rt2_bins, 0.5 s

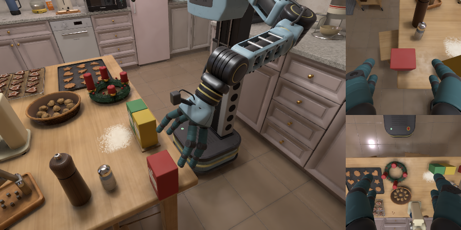R 485 49 426, 0 0 -100, 0 100 0, 112, tips 19 -66 131, 19 66 131, -19 66 131, -19 -66 131. L 539 573 155, 58 0 -81, 0 -100 0, 108, tips 19 62 131, 19 -63 131, -19 -63 131, -19 63 131. Camera 689 881 510, -34 -72 -61, -90 44 -3

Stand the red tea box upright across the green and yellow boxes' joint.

0 128 128 128 128 128 128 0 128 128 128 128 128 128 128 128 128 128 128 128 152 129 78 128 127 130 60 128 123 129 128 134 129 128 134 129 128 122 129
